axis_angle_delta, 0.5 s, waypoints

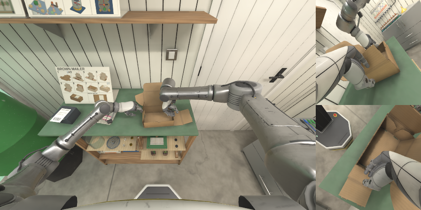R 605 -120 85, -1 -69 -72, -3 72 -69, 14, tips 16 35 134, 25 66 135, 7 66 135, -11 66 131. L 595 141 94, 25 -37 -90, -23 88 -42, 25, tips 14 -22 134, 16 -79 135, 7 -47 80, -11 -44 71. Base. Head 0 48. Camera 133 2 696, 67 0 -74, 0 -100 0

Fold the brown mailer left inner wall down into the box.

right position: -0.2 -0.2 -0.5; rotation: -0.61 0.79 -0.01 0.6; gripper: 2.0; thumb: 0.0 0.0 0.0; index: 0.2 1.2 0.3; ring: -0.1 0.7 0.2
left position: 0.2 -4.1 -1.9; rotation: 0.54 -0.30 -0.79 8.0; gripper: 2.5; thumb: 0.0 0.0 0.0; index: 0.0 -0.2 0.1; middle: 0.0 0.0 0.0; ring: 0.0 0.0 0.0
base: 0.0 0.0 0.0
